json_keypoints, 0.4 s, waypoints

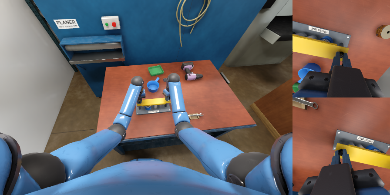R 590 -173 129, 0 0 -100, -53 85 0, 12. L 565 55 129, 0 0 -100, -16 99 0, 12. Base. Head 0 55. Camera 103 1 845, 57 0 -82, 0 -100 0
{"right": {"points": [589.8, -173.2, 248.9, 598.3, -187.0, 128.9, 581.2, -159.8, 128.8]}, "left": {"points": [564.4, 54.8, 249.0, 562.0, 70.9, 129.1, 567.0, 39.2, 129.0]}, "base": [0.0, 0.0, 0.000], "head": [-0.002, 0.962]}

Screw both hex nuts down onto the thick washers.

{"right": {"points": [589.5, -173.6, 249.2, 601.2, -194.5, 129.3, 577.7, -153.7, 129.1]}, "left": {"points": [563.4, 54.1, 249.1, 561.0, 75.8, 129.2, 566.0, 32.8, 129.1]}, "base": [0.1, -0.3, 0.000], "head": [-0.013, 0.961]}
